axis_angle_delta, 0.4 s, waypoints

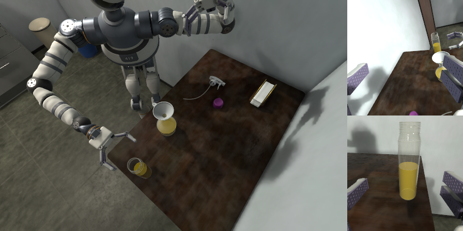R 606 -6 110, 62 77 -17, 78 -62 0, 120. L 296 338 403, 93 -22 -29, -33 -86 -40, 120. Camera 777 205 737, -46 0 -89, 10 99 -6

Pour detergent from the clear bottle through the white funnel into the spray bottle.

right position: 1.1 0.2 -0.8; rotation: -0.13 -0.08 -0.99 2.7
left rotation: -0.30 -0.71 -0.64 0.1
